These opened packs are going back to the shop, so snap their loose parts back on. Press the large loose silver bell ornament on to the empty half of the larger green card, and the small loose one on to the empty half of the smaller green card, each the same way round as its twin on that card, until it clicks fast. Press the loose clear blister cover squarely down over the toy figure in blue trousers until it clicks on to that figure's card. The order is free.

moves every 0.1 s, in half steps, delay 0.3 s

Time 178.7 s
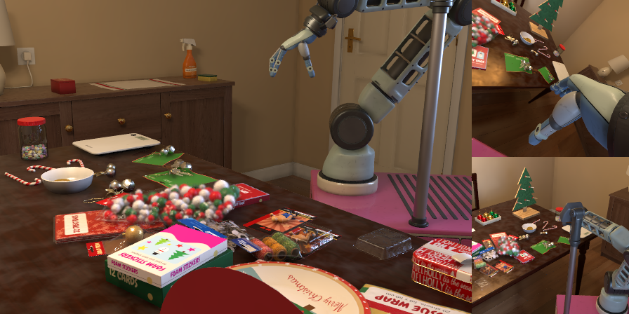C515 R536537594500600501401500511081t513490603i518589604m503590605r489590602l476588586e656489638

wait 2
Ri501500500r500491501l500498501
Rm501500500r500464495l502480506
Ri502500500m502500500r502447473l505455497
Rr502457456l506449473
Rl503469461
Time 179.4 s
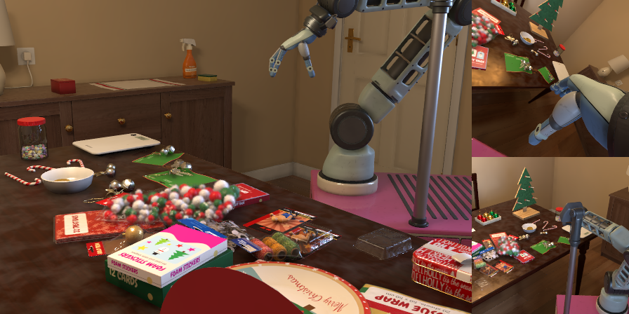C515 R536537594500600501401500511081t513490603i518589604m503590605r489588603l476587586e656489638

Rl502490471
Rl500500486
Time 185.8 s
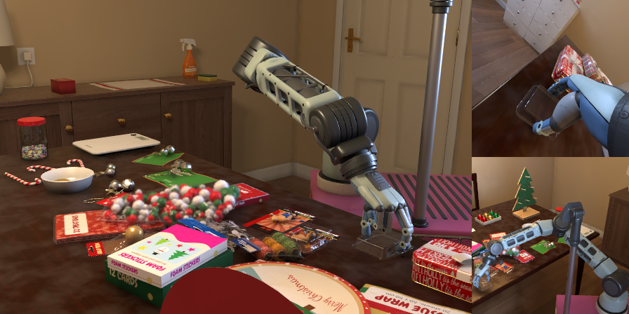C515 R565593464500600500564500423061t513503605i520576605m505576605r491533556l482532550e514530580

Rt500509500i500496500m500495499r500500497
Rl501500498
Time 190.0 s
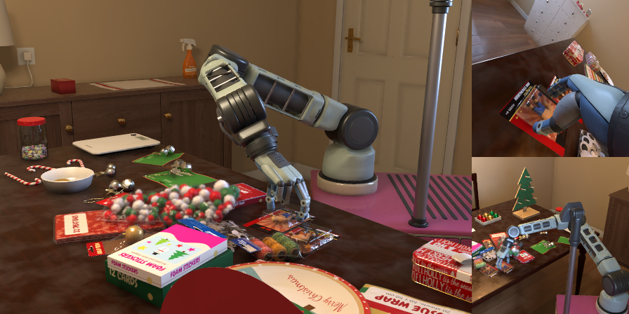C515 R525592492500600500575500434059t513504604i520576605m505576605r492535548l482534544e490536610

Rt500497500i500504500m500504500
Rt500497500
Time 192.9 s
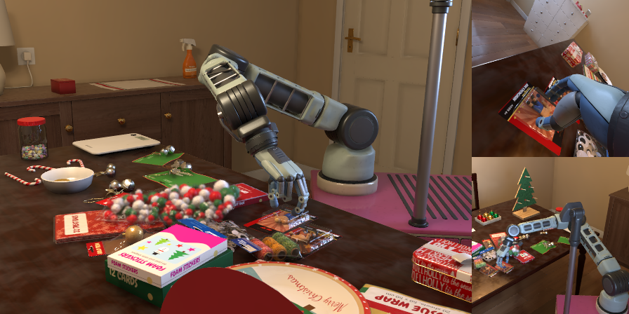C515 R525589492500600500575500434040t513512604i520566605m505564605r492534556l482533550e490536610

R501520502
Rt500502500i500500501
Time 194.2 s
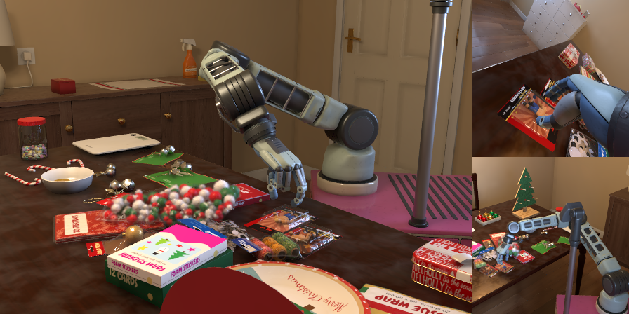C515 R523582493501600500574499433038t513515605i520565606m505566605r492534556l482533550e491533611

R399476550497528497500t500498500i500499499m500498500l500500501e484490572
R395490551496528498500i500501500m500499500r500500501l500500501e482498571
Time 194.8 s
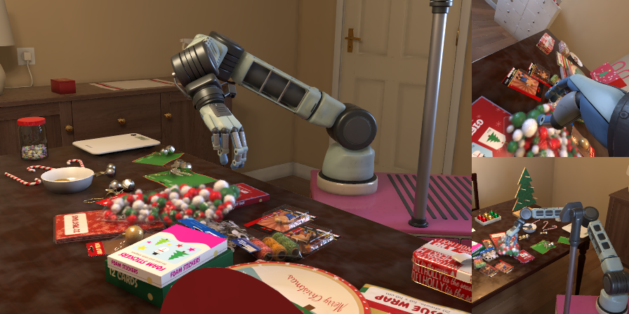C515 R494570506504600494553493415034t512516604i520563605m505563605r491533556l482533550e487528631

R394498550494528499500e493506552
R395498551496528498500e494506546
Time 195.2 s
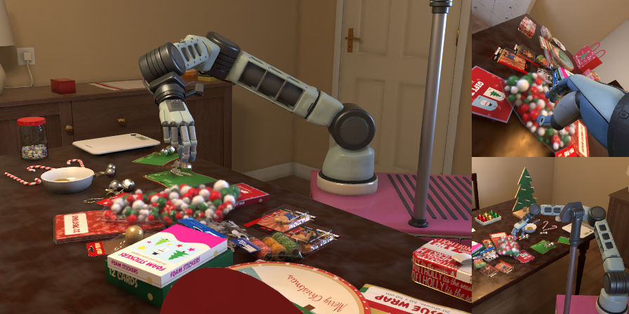C515 R470570517504599489533488406034t512516604i520563605m505563605r492534556l482533550e485529645

R402508548496526501500e492514532
R419520540496520501500
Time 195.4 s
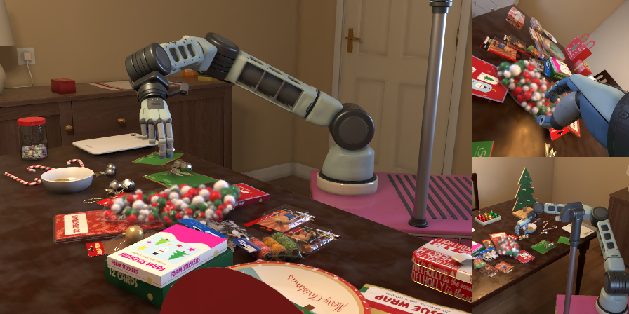C515 R459570522504599487523486404034t512516604i520563605m505563605r492534556l482533550e484529650

R441534529494514499500
R465538518496508501500
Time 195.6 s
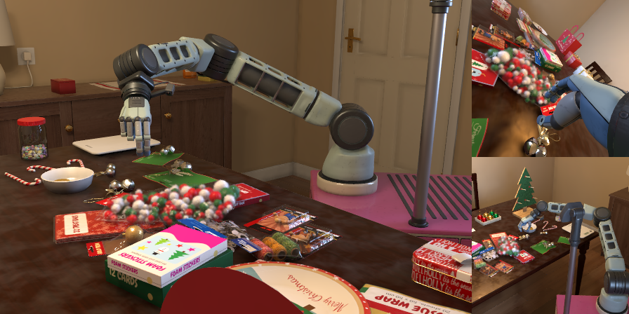C515 R447571528503599484513484402034t512516604i520563605m505563605r492534556l482533550e484530654

R485530507
R497518503
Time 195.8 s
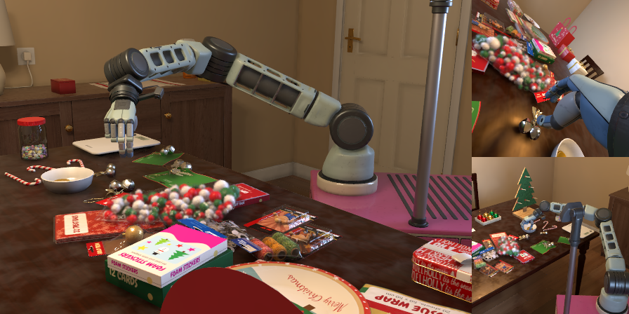C515 R439574532501598482506482402034t512516604i520563605m505563605r492534556l482533550e483533657

R498510501500500500500
hold
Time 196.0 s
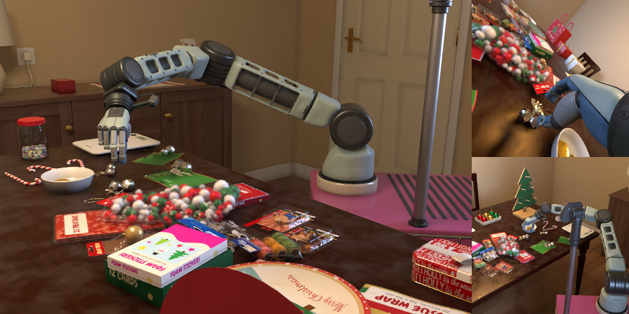C515 R436578533501598481504481402034t512516604i520563605m505563605r492534556l482533550e481535659

hold
hold
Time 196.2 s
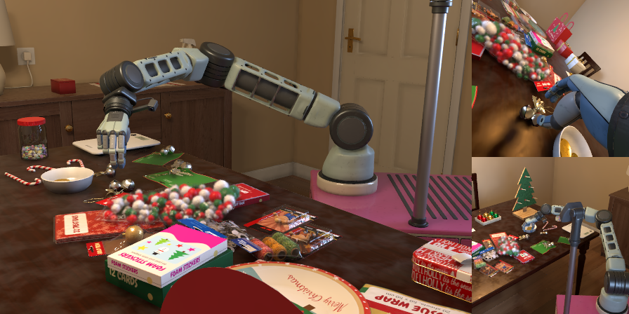C515 R435580534501598481504481402034t512516604i520563605m505563605r492534556l482533550e481537659

R503498500
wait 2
R503508500
R506520501
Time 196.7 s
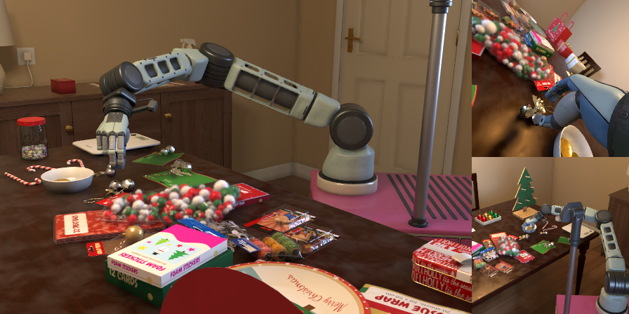C515 R435581534501598481504481402034t512516604i520563605m505563605r492534556l482533550e481537659

R506530501
R504532499
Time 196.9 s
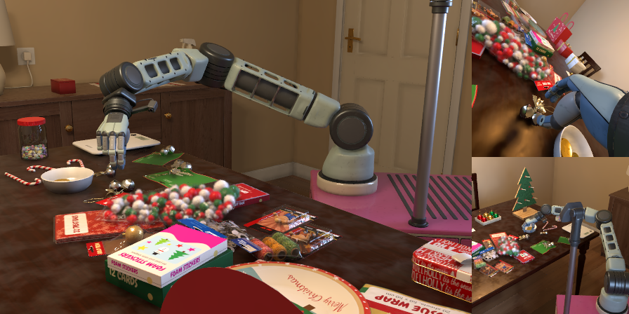C515 R435581533501598481504481402034t512516604i520563605m505563605r492534556l482533550e481537659

R503532500
R503526500
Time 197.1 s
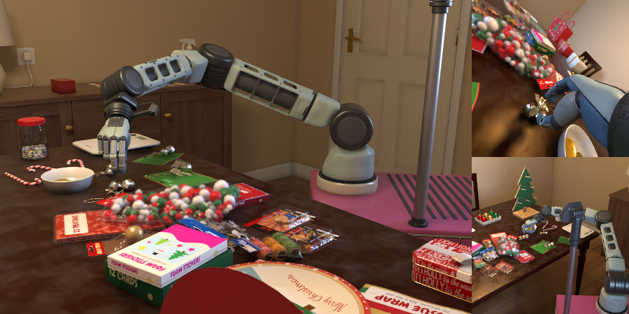C515 R436584533501598481504481402034t512516604i520563605m505563605r492534556l482533550e480538660

R503518500
R502512499
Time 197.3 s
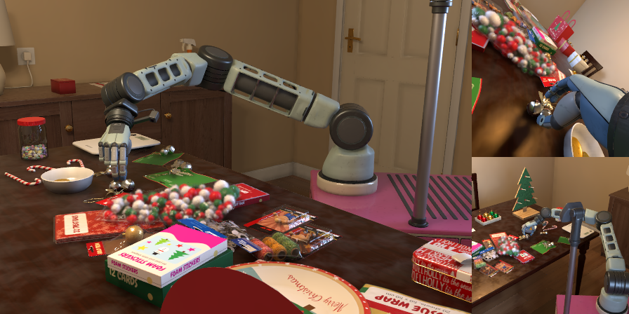C515 R436588533501598481504481402034t512516604i520563605m505563605r492534556l482533550e480539660

R500504500
hold
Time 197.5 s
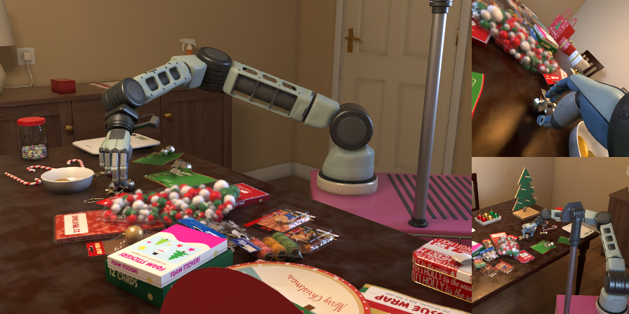C515 R436591533501598481504481402034t512516604i520563605m505563605r492534556l482533550e479540660

Rt500504500i500496500m500496500
Rt500505500i500495500
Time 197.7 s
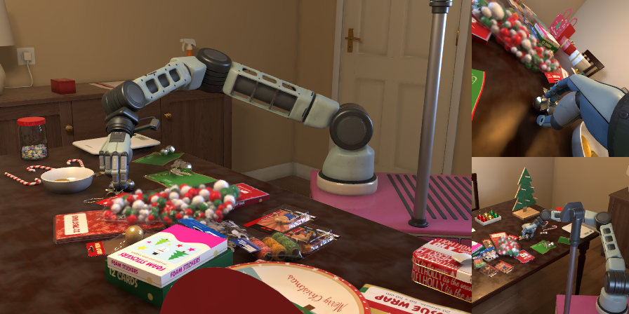C515 R436592533501598481504481402034t512516604i520563605m505563605r492534556l482533550e479541660

Ri500495500m500495500
Rt500504500i500495500m500495500
Rt500503500i500495500m500495500
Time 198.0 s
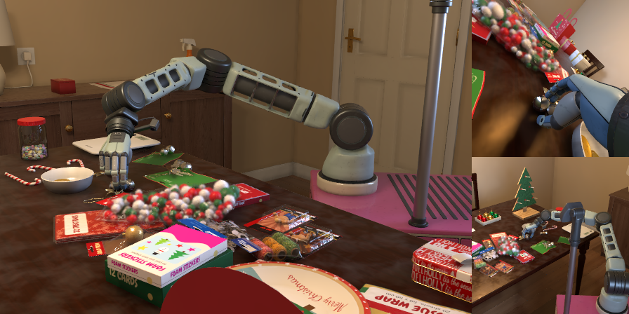C515 R436592533501598481504481402033t512517604i520562605m505562605r492534556l482533550e479541660

Rt500504500i500494500m500495500
Rt500499500i500499500m501500500
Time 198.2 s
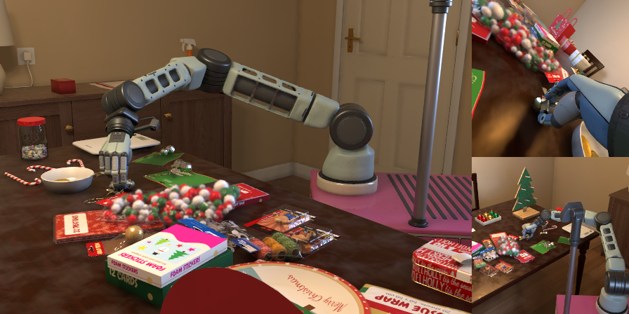C515 R436592533501598481504481402026t513520604i520558605m505559605r492534556l482533550e479541660

Rt501512497i499494498m500496498r500500499l500500499
Rt503524492i498489496m499490496r500500497l500500498
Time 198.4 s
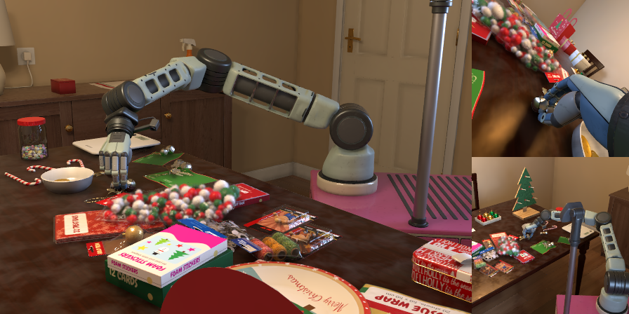C515 R436592533501598481504481402022t513521604i520556606m505556605r492534556l482533550e479541660

Rt504532486i498485494m499486493
Rt504530487l501500498
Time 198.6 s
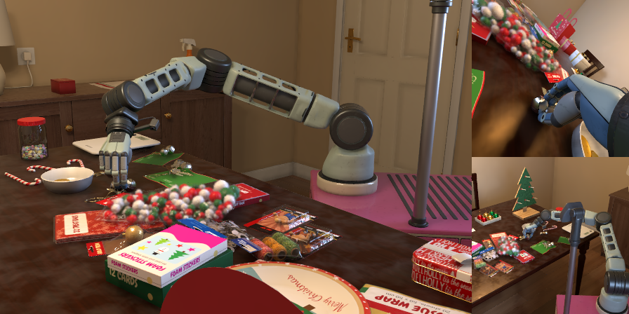C515 R436592533501598481504481402022t512521605i520555606m505555605r492534556l482533550e479541660

Rt504530487i498484494m499485493r500500498l501501498
Rr500500498
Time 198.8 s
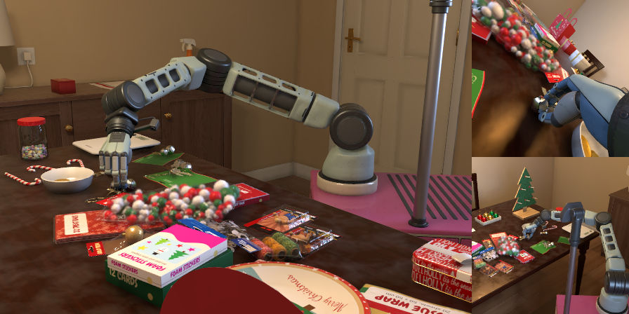C515 R436592533501598481504481402019t513523604i519554605m505554605r492534555l482533549e479541660

Rr500500498l500500498
hold
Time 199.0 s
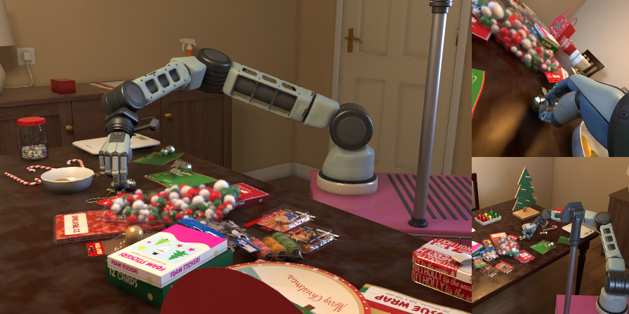C515 R436592533501598481504481402017t513524604i519554605m506554604r492533553l482533548e479541660

Rt503530487m500486494r500500498l500500498
hold
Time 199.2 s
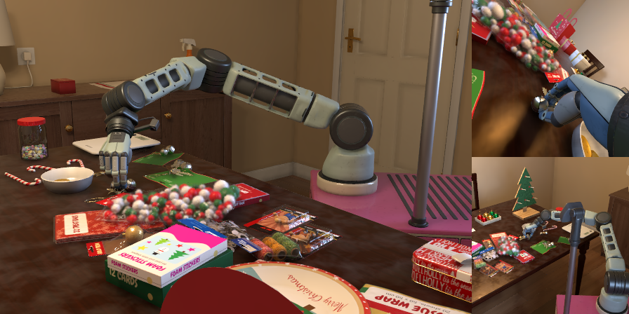C515 R436592533501598481504481402017t513524604i519554605m505554604r492534552l483534547e479541660

hold
R500498500r500501498l500501499
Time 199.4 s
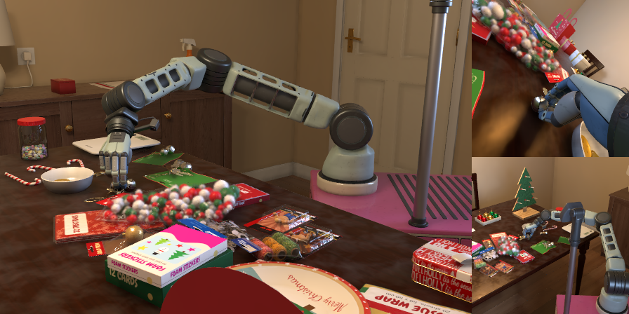C515 R436592533501598481504481402017t513524604i519554605m505554604r492533551l482533546e479541660

hold
hold
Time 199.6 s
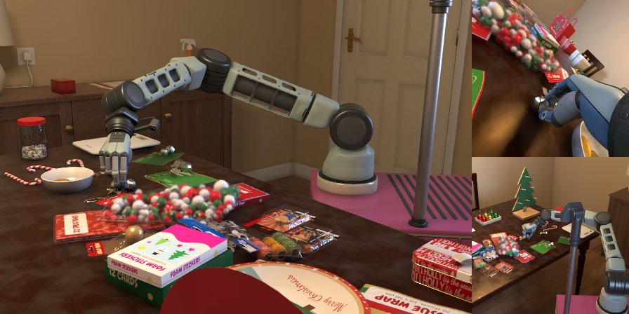C515 R436592533501598481504481402017t513524604i519554605m506554605r492533550l482534545e479541660

hold
R503484500
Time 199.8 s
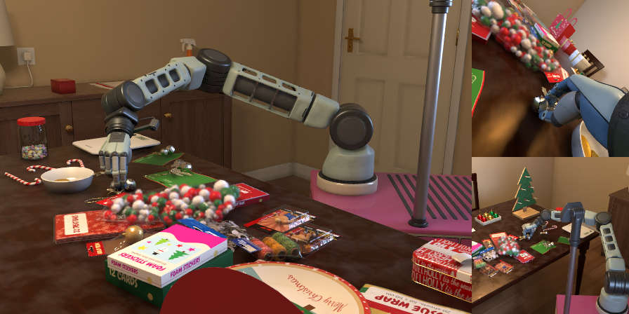C515 R436592533501598481504481402017t513524604i519553605m506554605r492534549l482534544e479541660

R504468502m498485493r499501499l500501499
R516452510
R533444525e515468531
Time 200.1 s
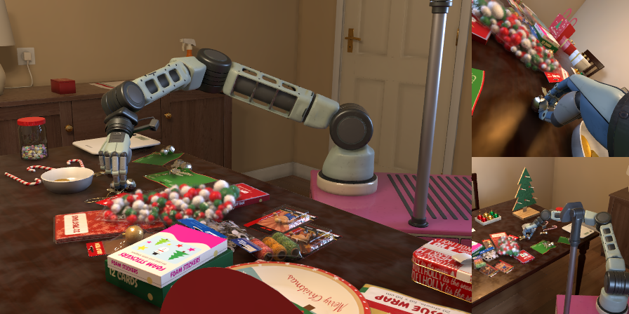C515 R436592533501598481504481402017t513524604i519553605m506554605r492534548l482535544e479541660

R558452543500498500500e524460558
R579470557e533452573
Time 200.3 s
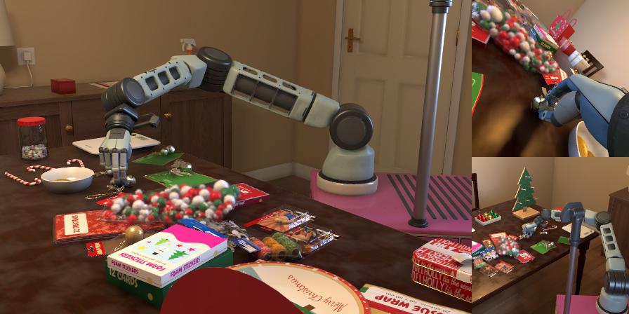C515 R436589533501598481504481402017t513524604i518553605m506554605r492535548l482535543e480540660

R589484562e538450580
R590494564
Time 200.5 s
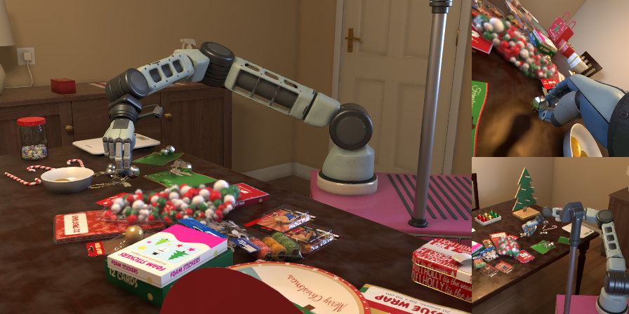C515 R439583536501598481504481402017t513524604i518553605m504554605r491535547l482536543e482536664

R586500562
R577504554
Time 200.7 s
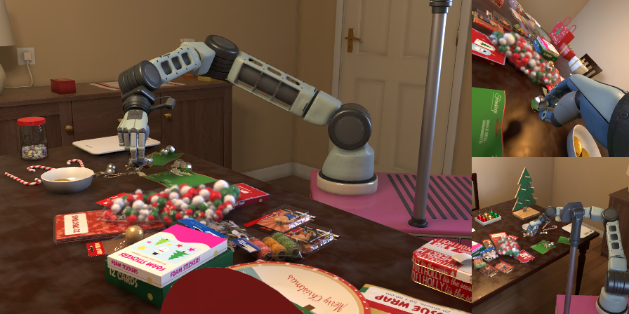C515 R448580542501598481505481402017t513524604i518553605m504554605r491535547l482536543e485530672

R562514542
R545522530t502530487r500501500
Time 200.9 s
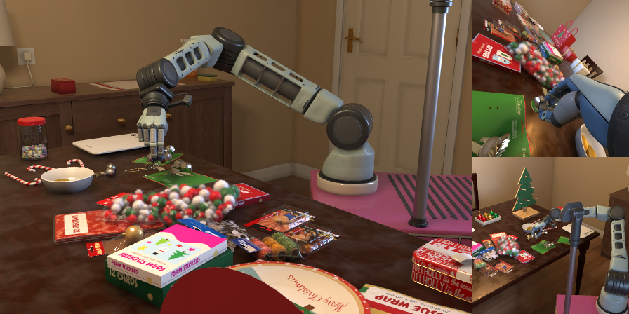C515 R457579549501598481505481402017t513524604i518553605m504554605r491535547l482536543e490525680

R528522519
R515518509
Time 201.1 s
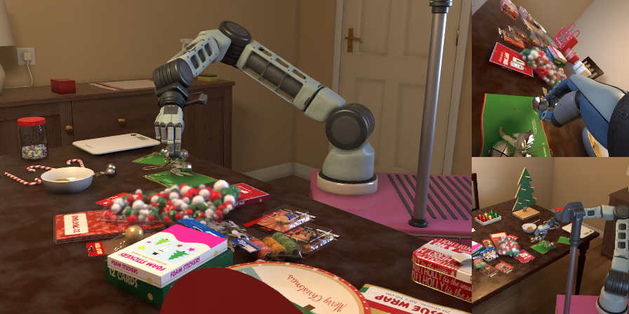C515 R466580555501598481505481402017t513524604i518553605m504554605r491535547l482536543e495521687

R507510502500498500500
R503504500
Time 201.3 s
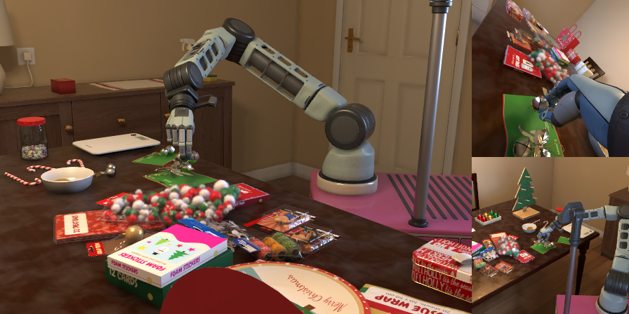C515 R471583559501598481505481402017t513524604i518553605m504554605r491535547l482536543e497519690

hold
hold
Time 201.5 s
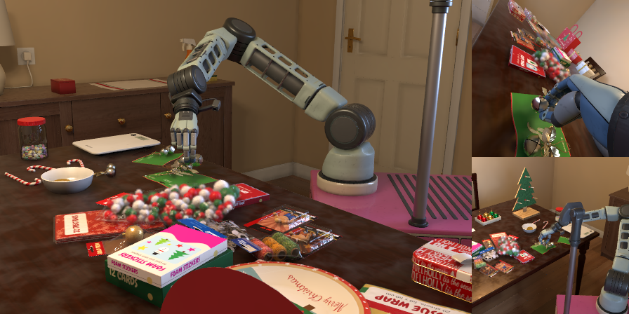C515 R473585560501598481505481402017t512524604i518553605m504554605r491536547l482536543e498519691

R500498500
hold
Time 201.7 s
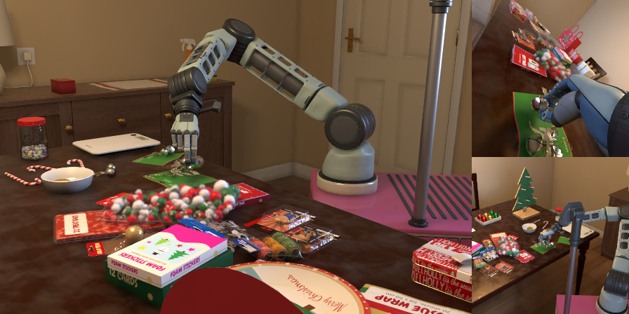C515 R473585560501598481506481402017t512524604i518553605m504554605r491536547l482536543e497520692

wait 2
R504506499
R504516499
R504518499
